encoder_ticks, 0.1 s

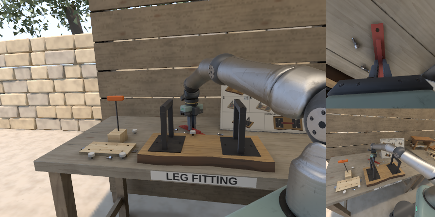R joints 15 74 -7 35 7 71 -20, 736 -214 21, 0 0 -100, 2 -100 0, 11. Torso joints 509. Camera -85 379 355, 86 -45 -22, -47 -88 -4
2220,2894,1971,2443,2129,2859,1818,11,509

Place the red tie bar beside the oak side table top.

2221,2827,1977,2545,2121,2825,1768,0,509
